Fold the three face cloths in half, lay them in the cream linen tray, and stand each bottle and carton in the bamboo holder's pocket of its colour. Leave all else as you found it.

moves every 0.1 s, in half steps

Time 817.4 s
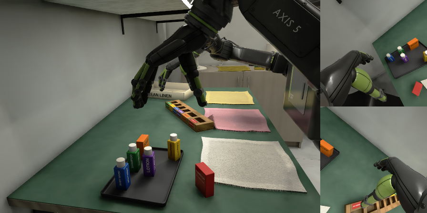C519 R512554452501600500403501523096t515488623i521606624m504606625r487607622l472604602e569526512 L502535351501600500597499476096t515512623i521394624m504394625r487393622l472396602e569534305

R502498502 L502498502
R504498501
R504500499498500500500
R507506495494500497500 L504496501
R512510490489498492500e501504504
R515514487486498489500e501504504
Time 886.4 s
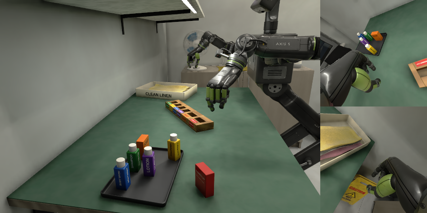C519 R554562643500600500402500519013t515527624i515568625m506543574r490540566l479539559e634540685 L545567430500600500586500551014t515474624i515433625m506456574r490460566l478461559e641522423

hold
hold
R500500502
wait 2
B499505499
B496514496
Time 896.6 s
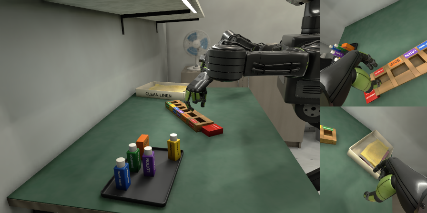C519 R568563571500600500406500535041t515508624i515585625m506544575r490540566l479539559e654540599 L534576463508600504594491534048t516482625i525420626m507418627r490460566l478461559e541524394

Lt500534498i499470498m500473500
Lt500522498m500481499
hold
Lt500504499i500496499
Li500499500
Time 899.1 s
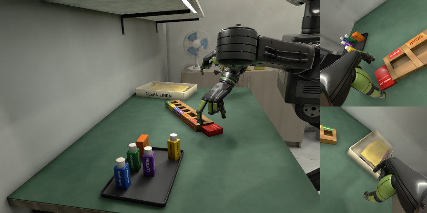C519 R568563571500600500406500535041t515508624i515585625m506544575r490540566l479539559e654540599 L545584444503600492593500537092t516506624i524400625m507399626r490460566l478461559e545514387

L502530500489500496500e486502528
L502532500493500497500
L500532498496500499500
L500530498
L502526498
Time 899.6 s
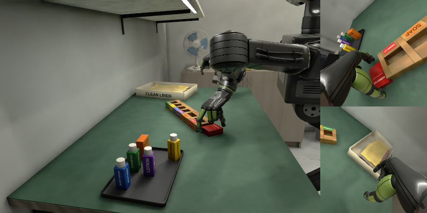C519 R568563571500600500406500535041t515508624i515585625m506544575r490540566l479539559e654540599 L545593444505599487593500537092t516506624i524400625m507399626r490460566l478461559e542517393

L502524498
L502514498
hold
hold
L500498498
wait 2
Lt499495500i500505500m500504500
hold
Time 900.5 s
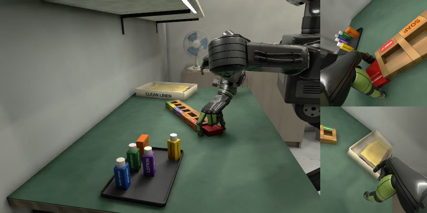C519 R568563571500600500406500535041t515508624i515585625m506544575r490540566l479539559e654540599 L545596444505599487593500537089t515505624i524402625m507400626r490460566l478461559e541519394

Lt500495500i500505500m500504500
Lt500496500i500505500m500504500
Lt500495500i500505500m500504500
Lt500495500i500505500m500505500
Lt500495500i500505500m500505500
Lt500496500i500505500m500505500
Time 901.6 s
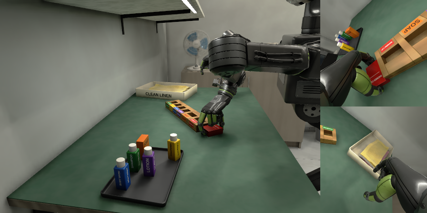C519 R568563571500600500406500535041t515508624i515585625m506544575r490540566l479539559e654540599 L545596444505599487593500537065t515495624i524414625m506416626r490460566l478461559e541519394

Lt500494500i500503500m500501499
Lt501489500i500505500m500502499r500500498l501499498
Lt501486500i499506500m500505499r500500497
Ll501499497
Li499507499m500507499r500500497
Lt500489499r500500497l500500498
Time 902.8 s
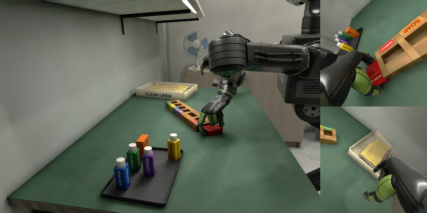C519 R568563571500600500406500535041t515508624i515585625m506544575r490540566l479539559e654540599 L545596444505599487593500537061t515492624i524417625m507416625r490459558l478459553e541519394

Lr500499498l500499498
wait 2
L504482491
L506464481
L504450470
L492446466e529466446
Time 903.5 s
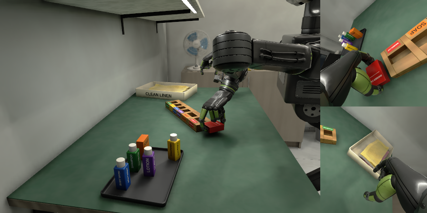C519 R568563571500600500406500535041t515508624i515585625m506544575r490540566l479539559e654540599 L546589441505599487593500537061t515492624i524417625m507416625r490458556l478458551e544516388

L457460478
L423484495
L405498506
L403502508
L407504508e496498511
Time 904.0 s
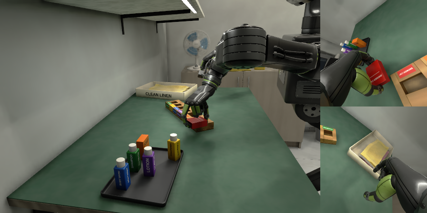C519 R568563571500600500406500535041t515508624i515585625m506544575r490540566l479539559e654540599 L527585440506599487593500537061t515492624i524417625m507416625r490458556l478458551e547514382

L411508509
L431526507
L456544504
L479546502
L496536501
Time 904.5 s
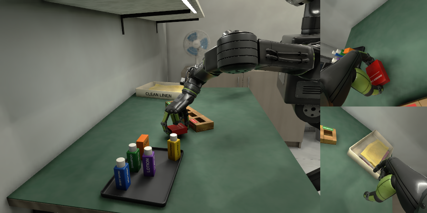C519 R568563571500600500406500535041t515508624i515585625m506544575r490540566l479539559e654540599 L510593441506599487593500537061t515492624i524417625m507416625r490458556l478458551e545518386

L502518498
hold
hold
L502498500
Lt501491500i500504500m500504500r500499500
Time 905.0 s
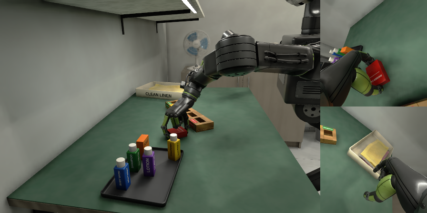C519 R568563571500600500406500535041t515508624i515585625m506544575r490540566l479539559e654540599 L511595441505599487593500537061t515492624i524417625m507416625r490458556l478458551e544519386

Lt500497500i500501500m500501500
Lt500501500i500499500m500499500r500501500
Lt500503500i500497500m500497500r500501500
Lt500505500i500495500m500495500
Lt500511500i500488500m500489500r500500503l501502504
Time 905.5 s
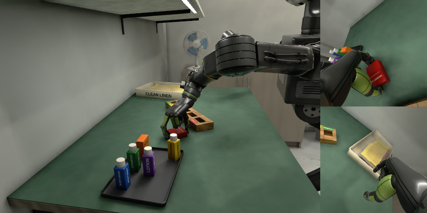C519 R568563571500600500406500535041t515508624i515585625m506544575r490540566l479539559e654540599 L511595441505599487593500537070t515497624i524412626m507412625r490458556l478458551e544519386

Lt500508500i500491500r500501503l500501503
Lt500504500r500501507l501502506
Ll500500503
Ll500500503
L502496498r500500502l500500502
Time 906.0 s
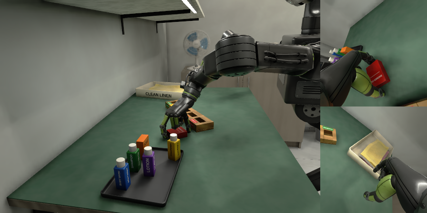C519 R568563571500600500406500535041t515508624i515585625m506544575r490540566l479539559e654540599 L511595441505599487593500537084t515503624i524404626m507404625r490460564l478460557e544519386

L502482498r500500502
L500468498500502500500r500500502
L500458498498504500500l501500501e507474493
L502458498496510499500
L504472501494520499500
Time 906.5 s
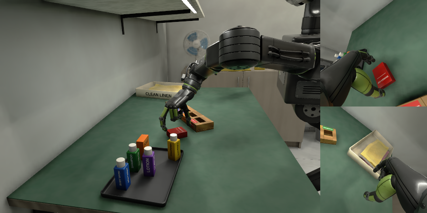C519 R568563571500600500406500535041t515508624i515585625m506544575r490540566l479539559e654540599 L511587441505599485595500532084t515503624i524404626m507404625r490460566l479461559e546515385

L504486503491530496500
L504494503488534498500
L506496501488536500500
L506496501488536500500
L506494501488536500500
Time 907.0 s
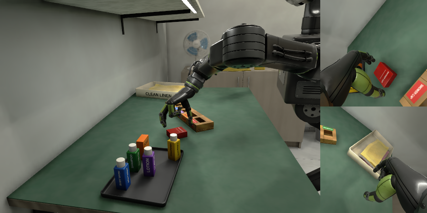C519 R568563571500600500406500535041t515508624i515585625m506544575r490540566l479539559e654540599 L511586442500596474600500500084t515503624i524404626m507404625r490460566l479461559e547514382

L506494501488534500500e506492489
L506494501489534502500
L506494503489536502500
L508496502489536502500
L506494499489534504500
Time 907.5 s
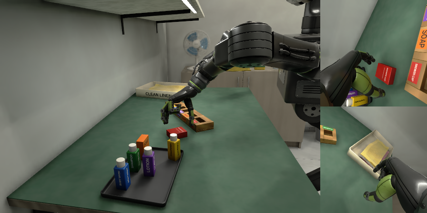C519 R568563571500600500406500535041t515508624i515585625m506544575r490540566l479539559e654540599 L512584442488593466594500467084t515503624i524404626m507404625r490460566l479461559e550513379

L506494499489534506500
L506494499489536506500e513512476
L508496500491536506500
L508496500491534506500
L506494499491534506500
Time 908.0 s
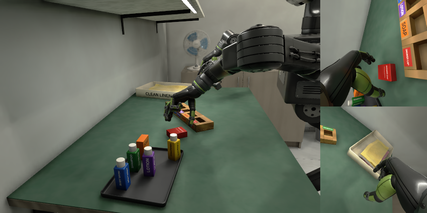C519 R568563571500600500406500535041t515508624i515585625m506544575r490540566l479539559e654540599 L513583442471588463579500438084t515503624i524404626m507404625r490460566l479461559e553515373

L508496500491536506500e518520471
L508496500492536509500e521526467
L509496498492534509500
L507494497492534511500
L507494497494536511500
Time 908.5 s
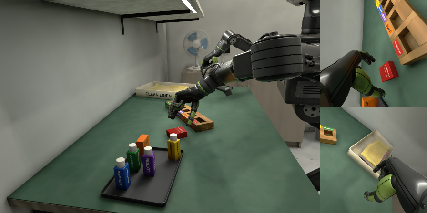C519 R568563571500600500406500535041t515508624i515585625m506544575r490540566l479539559e654540599 L514582443452582469554500416084t515503624i524404626m507404625r490460566l479461559e558519365

L506496499496534509500
L505496497497528507500e526520472
L504496499497520506500
L502498498499510504500
hold
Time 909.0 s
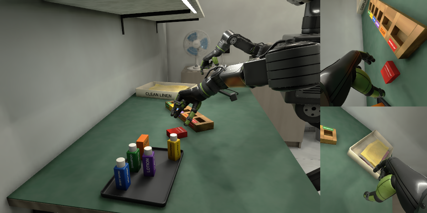C519 R568563571500600500406500535041t515508624i515585625m506544575r490540566l479539559e654540599 L515582443443579478537500407084t515503624i524404626m507404625r490460566l479461559e564523359

L502500498500500500500
hold
L500500500
L495512503
L493526505
L493534505
L495534505500502500500
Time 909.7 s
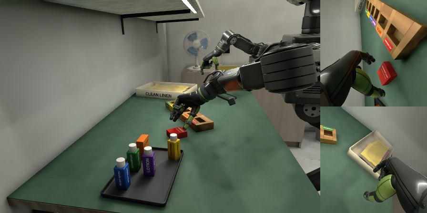C519 R568563571500600500406500535041t515508624i515585625m506544575r490540566l479539559e654540599 L513587444443579477537500407084t515503624i524404626m507404625r490460566l479461559e562524360

L498532502
L500530500500500500500
L500526500
L502522500
L502514500
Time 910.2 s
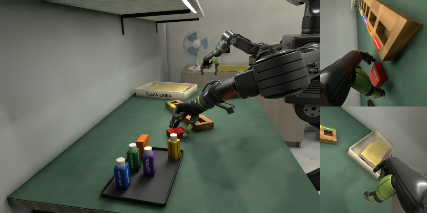C519 R568563571500600500406500535041t515508624i515585625m506544575r490540566l479539559e654540599 L513595444443579478537500407084t515503624i524404626m507404625r490460566l479461559e560527362

hold
hold
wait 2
Lt500495500i500504500m500505500
hold
Lt500495500m500505500
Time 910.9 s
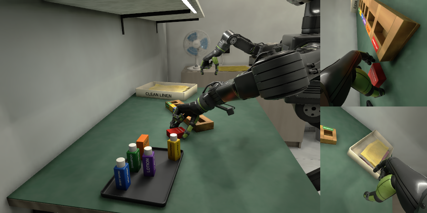C519 R568563571500600500406500535041t515508624i515585625m506544575r490540566l479539559e654540599 L513595444443579478536500407078t515499624i523406625m507407625r490460566l479461559e560527362

Lt500495500i500505500m500505500
Lt500495500m500505500
Lt500495500i500505500m500505500
Lt500496500i501505500m500505500
Lt500496500i501506500m500505500
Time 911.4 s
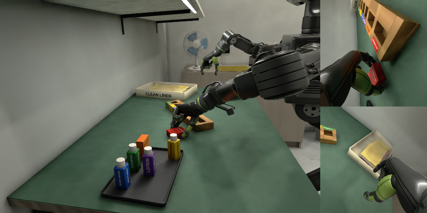C519 R568563571500600500406500535041t515508624i515585625m506544575r490540566l479539559e654540599 L513595444443579478537500407065t515492624i523410625m507415625r490460566l479461559e560527362

Lt500496500i501506500m500505500
Lt500496500i500506500m500505500
Lt500496500i500506500m500505500
Lt500496500i500506500m500505500
Lt500496500i500506500m500505500
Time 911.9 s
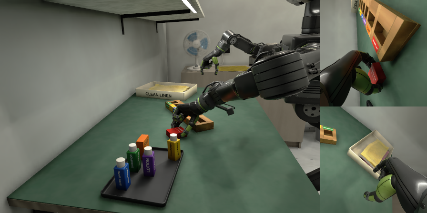C519 R568563571500600500406500535041t515508624i515585625m506544575r490540566l479539559e654540599 L513595444443579478537500407053t515487624i523416625m507422625r490460566l479461559e560527362

Lt500501500m499500500
Li501505501
Li501505501
Li501505500
Lm501500500
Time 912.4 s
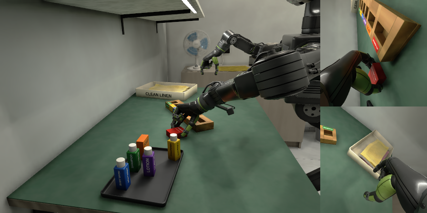C519 R568563571500600500406500535041t515508624i515585625m506544575r490540566l479539559e654540599 L513595444443579478537500407053t515488624i523419626m506422625r490460566l479461559e560527362

Li500505500
Li500505500
hold
Li500505500
Li500505500
hold
Li501506500
hold
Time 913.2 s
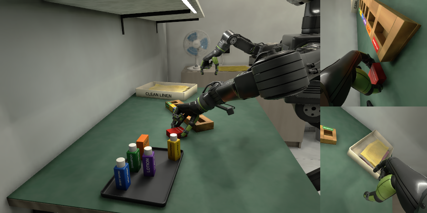C519 R568563571500600500406500535041t515508624i515585625m506544575r490540566l479539559e654540599 L513595444443579478536501407052t515488624i523422626m507422625r490460566l479461559e560527362

Li501506499
Li500507499
Li500504499
Lt500494500m500503500
Lt501489499i500505499m499505499r500500498l500500498
Lt501487499i500507499m499506499r500500497
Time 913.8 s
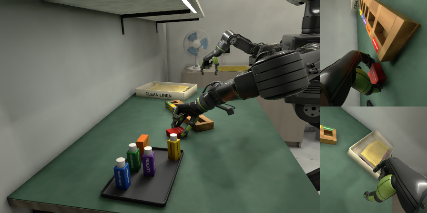C519 R568563571500600500406500535041t515508624i515585625m506544575r490540566l479539559e654540599 L513595444443579478537500407048t515487624i523424625m506423625r490460565l479460558e560527362

Ll501500497
Lt501488499i500509499m500506499r500500497
Lt500489499r500500497l501499498
Ll500500498
Lr500500497l500500498
hold
Lr500499497l500499498
hold
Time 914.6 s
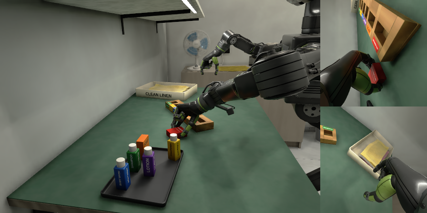C519 R568563571500600500406500535041t515508624i515585625m506544575r490540566l479539559e654540599 L513595444443579478537501407047t515486624i524424625m506424625r490459558l479459552e560527362

hold
Lr499499498l500499499
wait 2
L501482496
L503460496500500498500r500498499l500500499
L506446503504500491500
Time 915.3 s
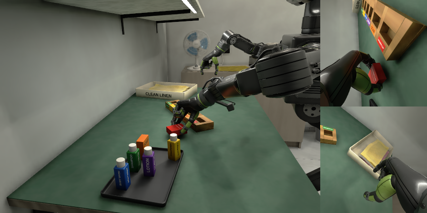C519 R568563571500600500406500535041t515508624i515585625m506544575r490540566l479539559e654540599 L513590444444580478537500407047t515486625i524425625m506424625r490457556l478458551e561526361

L509448508506500481500
L510456510510502471500
L512466511512502468500
L514472511515500466500e507474497
L516474511515500464500e504478499
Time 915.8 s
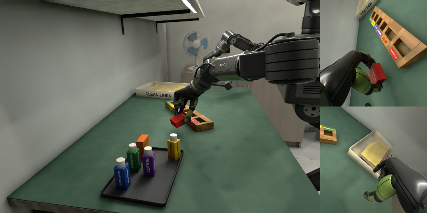C519 R568563571500600500406500535041t515508624i515585625m506544575r490540566l479539559e654540599 L517581447468594487536500407047t514486625i524425625m506424625r490457555l478458551e563520360

L516474511513500464500
L514476511513502464500
L514476511513502466500
L514478511513500466500
L516480511513500464500
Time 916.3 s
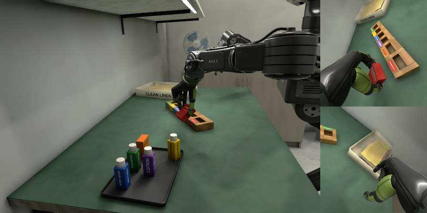C519 R568563571500600500406500535041t515508624i515585625m506544575r490540566l479539559e654540599 L522576451500600499535499406047t514486625i524425625m506424625r490457555l478458551e562518361

L517484509513500464500
L514488511513500464500t501488498i499507499m500505498
L514496511513500466500
L514500511515502466500
L515502509513502464500
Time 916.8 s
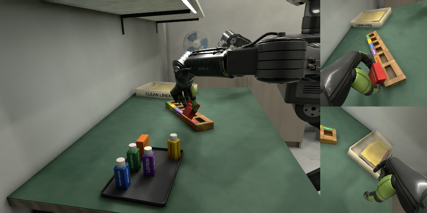C519 R568563571500600500406500535041t515508624i515585625m506544575r490540566l479539559e654540599 L526574454532594511534499406047t514486624i524425625m507424625r490457555l478458551e559520363

L514502511513500464500
L516502511513500466500e485510515
L516502511513500466500e487508514
L516502511513500466500
L514504511513500466500
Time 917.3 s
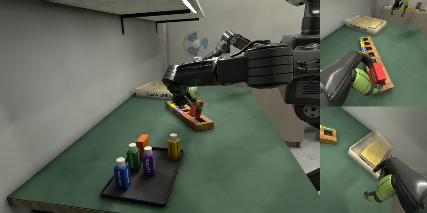C519 R568563571500600500406500535041t515508624i515585625m506544575r490540566l479539559e654540599 L531574458561577521533499406047t514486624i524425625m507424625r490457555l478458551e556523367

L515506509513502466500
L513510507509502473500e488530512
L509514504505500483500e493530507
L506512503
L504504501t502487499m500505499
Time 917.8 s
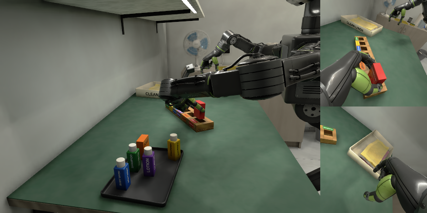C519 R568563571500600500406500535041t515508624i515585625m506544575r490540566l479539559e654540599 L534577459573564524533499405047t514486624i524425625m507424625r490457555l478458551e553530370

hold
hold
L503502505500500498500
L504508509503498494500
L506512509e499518504
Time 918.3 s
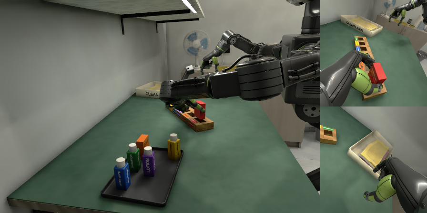C519 R568563571500600500406500535041t515508624i515585625m506544575r490540566l479539559e654540599 L534578461575562526533499406047t515486624i524425625m507424625r490457555l478458551e553530370

L505514507503498496500e500522502
L503508505
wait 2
L502498498
hold
L502500498
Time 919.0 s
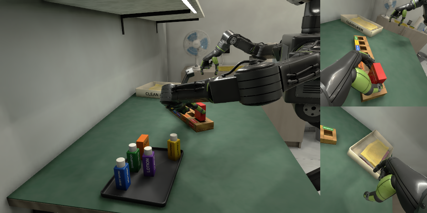C519 R568563571500600500406500535041t515508624i515585625m506544575r490540566l479539559e654540599 L535580462575560527534499406047t515486624i524425625m507424625r490457555l478458551e553533370

L504502499
L504506499e502516498
L502510498
L500514498
L502518500
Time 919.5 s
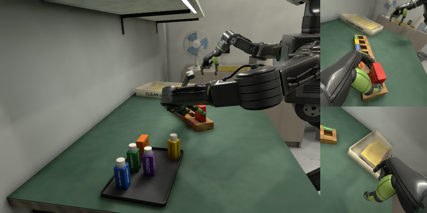C519 R568563571500600500406500535041t515508624i515585625m506544575r490540566l479539559e654540599 L535582461575560527534500406047t516486624i524425625m507425625r490457555l478458551e553536370

L504520501e500518502
L504518501e502522500
L504516499t499487498
L502508500
hold
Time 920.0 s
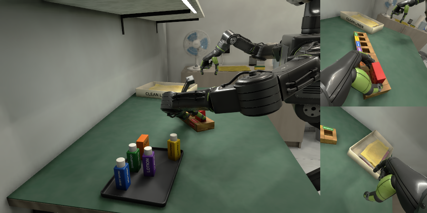C519 R568563571500600500406500535041t515508624i515585625m506544575r490540566l479539559e654540599 L535586462575560527534499406047t515486624i524425625m507424625r490457555l478458551e553539371

hold
hold
L504498499497500507500
L506498501491498515500
L508496502491498515500
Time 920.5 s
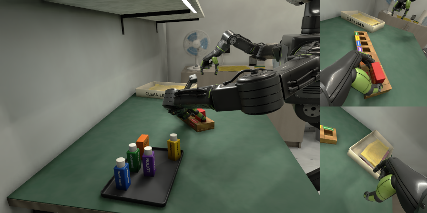C519 R568563571500600500406500535041t515508624i515585625m506544575r490540566l479539559e654540599 L535587462571566525535498406047t515486624i524425625m507424625r490457555l478458551e553538370

L508498502494500511500
L504500501497500507500
hold
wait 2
Lt500494500i499504500m500502500
Lt500501500i500501500m500501500
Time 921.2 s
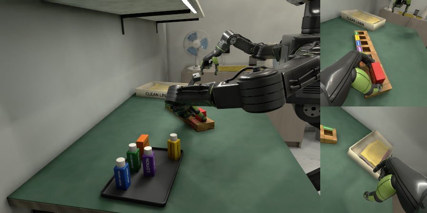C519 R568563571500600500406500535041t515508624i515585625m506544575r490540566l479539559e654540599 L536587462568570523535497406048t515487624i523425626m507424625r490457555l478458551e554537369

Lt500502500i500498500m500498500
Lt500503500i500496500m500496500
Lt500507500i500489500m500490500r500501502l500501501
Lt500506500m500489500r500504504l501502505
Lt500502500i500494500m499490500r500501505l500501504
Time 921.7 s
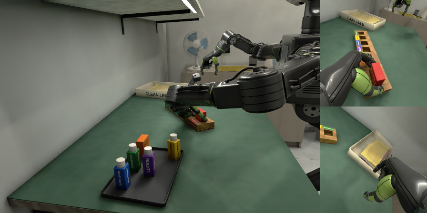C519 R568563571500600500406500535041t515508624i515585625m506544575r490540566l479539559e654540599 L536587462568570523535497406065t515494624i524414626m507414625r490459558l478460553e554537369

Lm499494500r500501503l501502504
Lr500499504l501501504
Lt500499500m499498500r500500504l501501504
L502496500m499499500l500499503
L502492500m499500500r500500502l500500502
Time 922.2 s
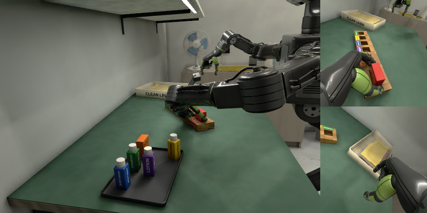C519 R568563571500600500406500535041t515508624i515585625m506544575r490540566l479539559e654540599 L536587462568570523535497406066t515493624i524414626m506410625r490459564l478461559e554537369

L500480498m500502500
L500462498m501503500r500501501
L493444493500498500500r500501501
L477432483498496502500m500502500
L461436470496490509500e509470485
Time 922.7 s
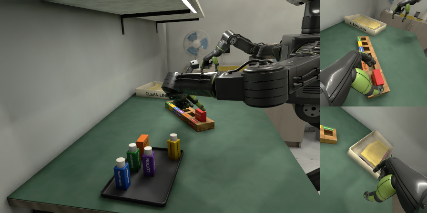C519 R568563571500600500406500535041t515508624i515585625m506544575r490540566l479539559e654540599 L532574460566571524537497407064t515493624i524414626m506413625r490460566l478461560e555533368

L452460452493480517500e524472472
L448480441490474520500
L451488438490472520500
L451490440488472522500
L448492441486472522500
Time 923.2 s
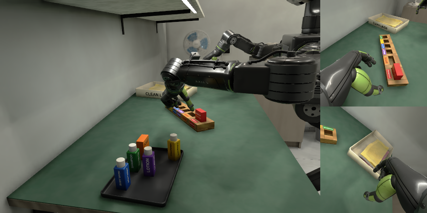C519 R568563571500600500406500535041t515508624i515585625m506544575r490540566l479539559e654540599 L517570445544584530559497419064t515493624i524414626m506414625r490460566l478461560e563529359

L448492441486472520500
L450492441484470519500
L450490441482470519500
L450492441482472519500
L448492443482472517500
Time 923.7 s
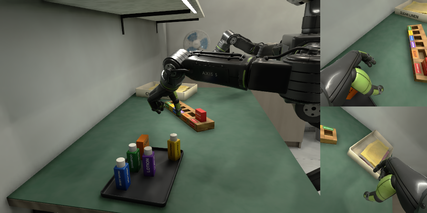C519 R568563571500600500406500535041t515508624i515585625m506544575r490540566l479539559e654540599 L502569429521594525579499438064t515493624i524414626m506414625r490460566l478461560e569528354

L450492443480472517500
L449492445479472514500
L449492445477472514500e499484504
L449494445477472512500e493484507
L447492445477470512500
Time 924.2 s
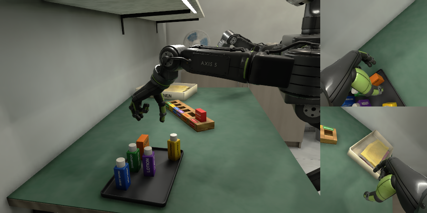C519 R568563571500600500406500535041t515508624i515585625m506544575r490540566l479539559e654540599 L487568413504600509592499461064t515493624i524414626m506414625r490460566l478461560e569525354

L456502455480474508500
L471516470487484506500
L487522483491492502500
hold
L500500500
